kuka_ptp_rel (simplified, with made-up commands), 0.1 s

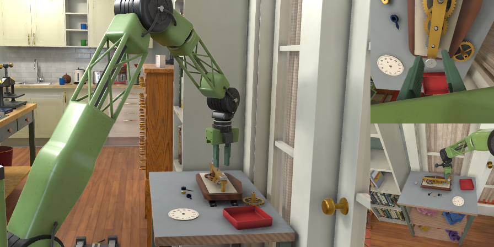R joints -2 28 103 0 48 109, 806 27 127, 1 0 -100, 95 -30 0, 34. Torso joints 535. Base. Camera -353 -889 526, 72 68 -16, 69 -72 1

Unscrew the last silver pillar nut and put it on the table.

PTP_REL {A1 0.31, A2 0.05, A3 1.22, A4 -0.63, A5 -1.24, A6 2.63}
